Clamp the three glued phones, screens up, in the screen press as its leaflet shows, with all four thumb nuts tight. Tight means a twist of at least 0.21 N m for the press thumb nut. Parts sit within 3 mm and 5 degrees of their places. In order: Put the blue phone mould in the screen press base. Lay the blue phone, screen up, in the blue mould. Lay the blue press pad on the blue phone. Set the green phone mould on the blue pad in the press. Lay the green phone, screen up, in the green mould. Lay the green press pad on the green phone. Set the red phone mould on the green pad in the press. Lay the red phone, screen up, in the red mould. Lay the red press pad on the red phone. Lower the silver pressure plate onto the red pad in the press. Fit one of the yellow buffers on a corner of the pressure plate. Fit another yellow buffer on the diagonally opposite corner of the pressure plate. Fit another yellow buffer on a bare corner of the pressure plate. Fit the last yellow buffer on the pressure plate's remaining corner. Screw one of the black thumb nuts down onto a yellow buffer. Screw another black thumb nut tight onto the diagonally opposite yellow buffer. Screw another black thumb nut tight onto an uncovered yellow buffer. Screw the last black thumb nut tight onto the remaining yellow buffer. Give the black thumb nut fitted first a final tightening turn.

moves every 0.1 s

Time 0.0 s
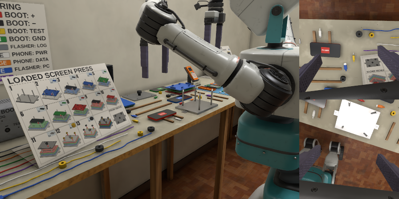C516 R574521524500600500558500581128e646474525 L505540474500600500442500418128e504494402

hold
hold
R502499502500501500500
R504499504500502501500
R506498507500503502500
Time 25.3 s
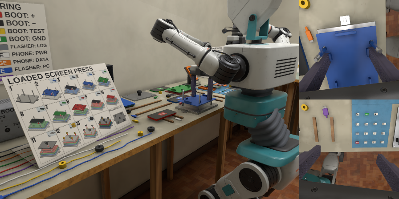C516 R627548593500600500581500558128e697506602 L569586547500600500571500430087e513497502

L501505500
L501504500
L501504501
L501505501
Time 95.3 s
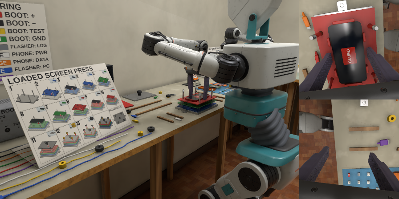C516 R613568573500600500443500582091e676515610 L563583541500600500571500429080e502510496

L500495500
L500486500
L498472501500500500506e503484493
L496457501500499500500
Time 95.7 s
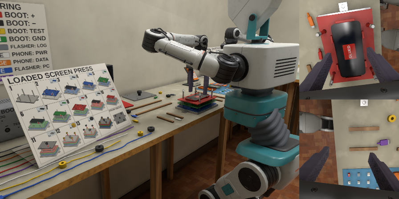C516 R613568573500600500443500582091e676515610 L562574541500600500571500429081e503507495

L482459503500493500500
L460476508500484500500
L444491511500477500500
L439499511500475500500
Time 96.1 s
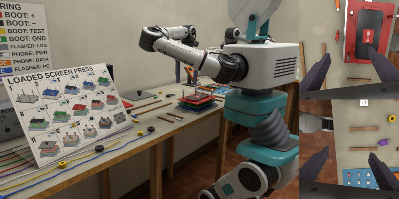C516 R612568573500600500443500582091e676515610 L544565545501600500587499450086e500505485

L438504509499475501500
L437507509499475501500e493508482
L437510509500475501500
L438512509500475501500
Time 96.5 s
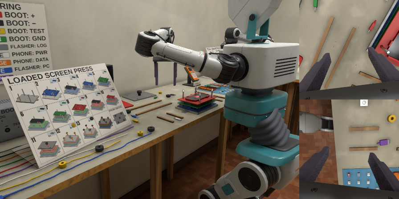C516 R613567573500600500443500582091e676515610 L520567548501600499598499481086e497509477

L438514510500475501500
L437514511500475502500
L436515511500475502500
L437514511500475502500
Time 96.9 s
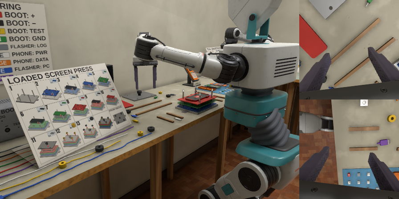C516 R613568573500600500443500582091e676515610 L493573552501600499598499519086e496514478

L438514510501475501500
L438514510501475501500
L441515509500477502500
L449517509500481502500
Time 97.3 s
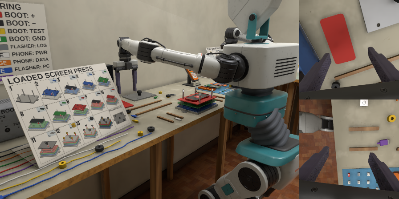C516 R612568573500600500443500582091e676515610 L463579556502600500583498556086e497517488

L464519508500486502500
L481521505500493502500
L492516503500497502500
L497508501
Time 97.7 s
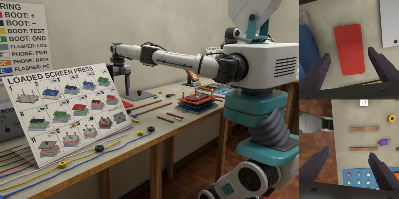C516 R612568573500600500443500582091e676515610 L456586558501600500576499565086e500522497

hold
hold
hold
L504510498
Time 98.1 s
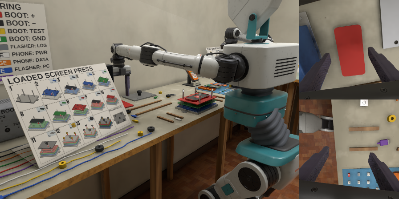C516 R613568573500600500443500582091e676515610 L456587558500600500576500565086e499522497

L508520495500501500500
L506523495
L503519498
L501512501
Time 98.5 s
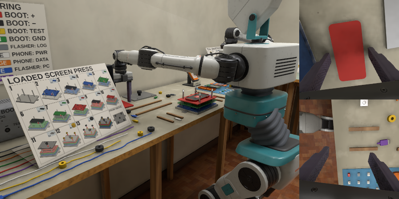C516 R613568573500600500443500582091e676515610 L458596556500600500577500564086e497525492

L500506500500500500476
hold
L500501500
hold
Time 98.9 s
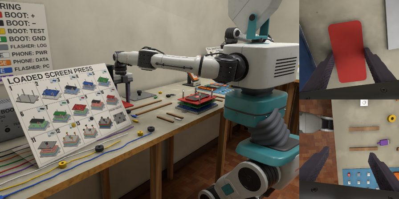C516 R613568573500600500443500582091e676515610 L458597556500600500577500564067e497526492

hold
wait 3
L501491501e501493501
L504480500500502500500e501487497
L517470497500507500500
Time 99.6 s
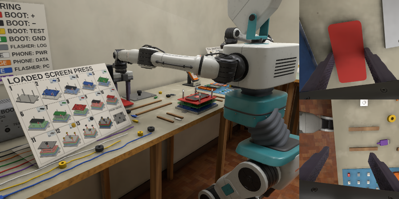C516 R612568573500600500443500582091e676515610 L459593557500600500578500563068e497523492

L532467494500512500500
L547470492500518500500
L559477491499523499500
L563480492499525499500
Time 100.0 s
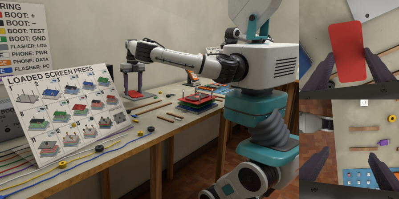C516 R613567573500600500443500582091e676515610 L478580554499600500591501541068e495516480

L563481491499526499500
L562483490500526498500
L562484490499526498500e502490495
L563482492499525499500e504487503
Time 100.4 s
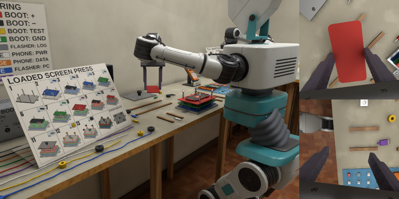C516 R612568573500600500443500582091e676515610 L505573550499600500600501503068e496513475

L563481493499525499500e505487509
L562484492499526499500e505489512
L561487491500527499500e507488515
L562491491500527499500e508488518
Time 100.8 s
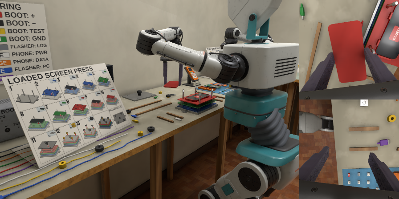C516 R613567573500600500443500582091e676515610 L529566547499600500595501469068e498507480

L563495491499526499500e511488525
L563502490499525499500e513490529
L559511491500523498500e513494530
L538524493500514498500
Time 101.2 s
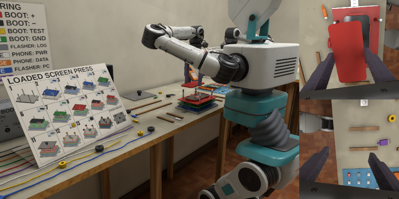C516 R613568573500600500443500582091e676515610 L556566543499600500577501436068e503502492

L515534496
L503529498500501499500
L500518499500501499500
L500509500
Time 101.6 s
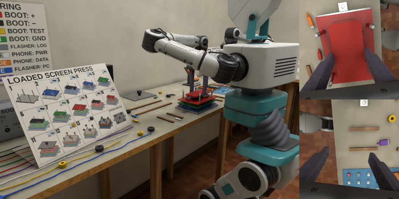C516 R612568573500600500443500582091e676515610 L563578541500600500571500429068e503507495

L500505500500500500500
L500503500
L500501500
hold
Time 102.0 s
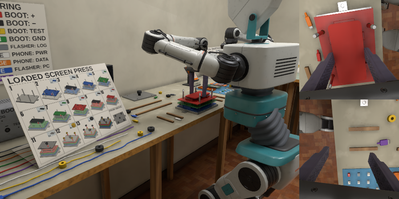C516 R613568573500600500443500582091e676515610 L562580541500600500571500429068e502508495

hold
hold
L499500499
L499501499
L499503499
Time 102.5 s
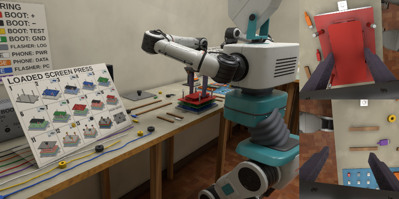C516 R613568573500600500443500582091e676515610 L562580541500600500571500429068e502508495

L500503500
L500502500
L500502500
hold
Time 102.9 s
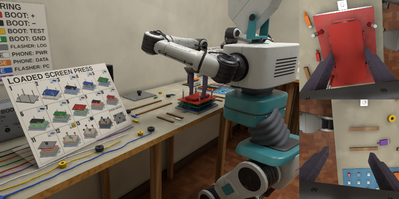C516 R613568573500600500443500582091e676515610 L562581541500600500571500429068e502509495

hold
L500500500500500500514
L500500500500500500512
hold
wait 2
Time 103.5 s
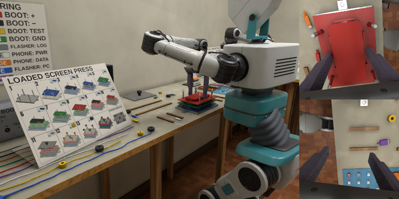C516 R613568573500600500443500582091e676515610 L562581541500600500571500429080e502509495

hold
R500499500500500500460 L500498500
R500496500 L500491501
R501493500 L500481501
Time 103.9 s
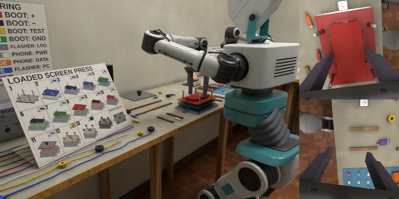C516 R613567573500600500443500582076e676515610 L562580541500600500571500429080e502508495

R501494500 L498469498
L495463493
L486469485
L478481478e491497466
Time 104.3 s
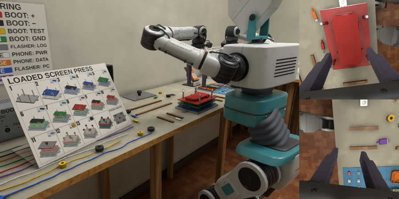C516 R613565573500600500443500582051e676514610 L558565536500600500571500429080e502504489

L478491479
L484497485
R500500501 L492500492
hold
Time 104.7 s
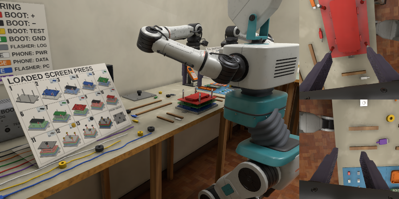C516 R613565573500600500443500582051e676514610 L552563531500600500571500429080e499505478

hold
hold
B500500502
B500500509
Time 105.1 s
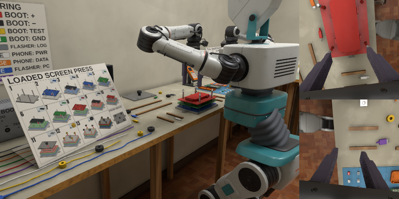C516 R612565573500600500443500582051e676514610 L552564530500600500571500430080e499505478

B500500518
B500500528
R499500500 B500500537
B500500545
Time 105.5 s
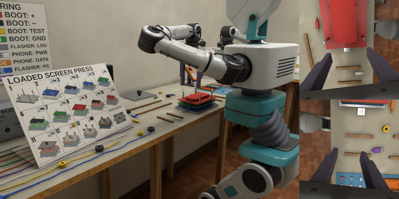C516 R604565572500600500435500576051e666514614 L549564523500600500577500437080e500505468

L499500499 B500500552
B500500559
B500500566
R500500499 B500500571
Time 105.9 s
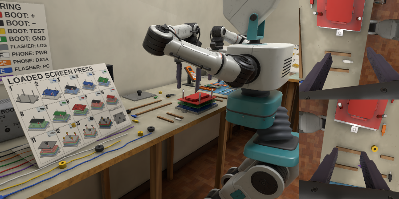C516 R592565567500600500424500565051e643514619 L544564510500600500587500450080e506505445

B500500574
B500500577
B500500579
R499500500 B500500580
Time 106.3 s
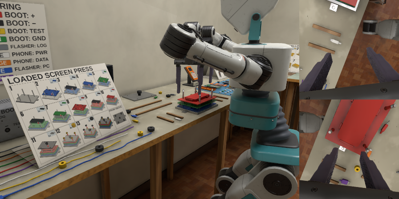C516 R572565555500600500409500542051e613514619 L542564487500600500597500475080e520505418

B500500579
R500500500 B500500578
B500500575
B500500571
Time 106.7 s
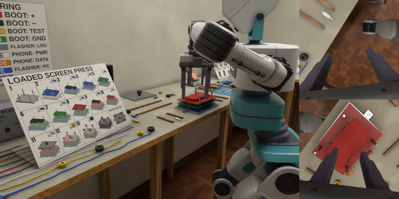C516 R560565542500600500403500523051e582514612 L544564470500600500600500495080e540505395

B500500565
B500500560
B500500553
B500500545
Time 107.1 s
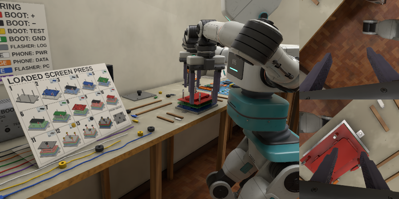C516 R552565529500600500400500504051e560514602 L550564455500600500599500514080e560505381

R500500501 B500500537
L500500501 B500500528
B500500519
B500500510
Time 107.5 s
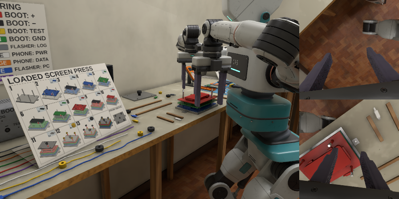C516 R548565522500600500400500495051e551514596 L553564448500600500597500523080e570505375

R501500501
hold
R500500500
hold
hold
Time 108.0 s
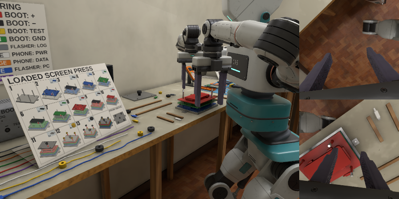C516 R548565522500600500400500494051e550514595 L553564448500600500597500524080e570505375

hold
R494501508500503500500
R487501518500506500500
R478501530500509500500
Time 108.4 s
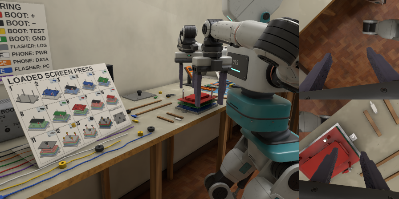C516 R544566527500600500400500500051e552516598 L553564448500600500597500524080e570505375

R469501539500512500500
R463502546500515500500
R459502550501516500500
R457504551501516500500
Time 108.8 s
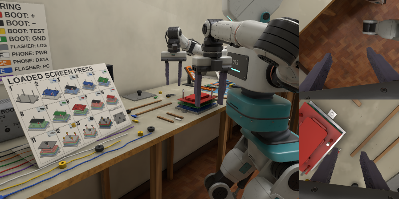C516 R528566548501600499403501523051e562521609 L553564448500600500597500524080e570505375

R456506551501517501500e515507513
R457508551501517501500e512502509
R457507550501517501500e505503504
R457508551501517501500e499505500
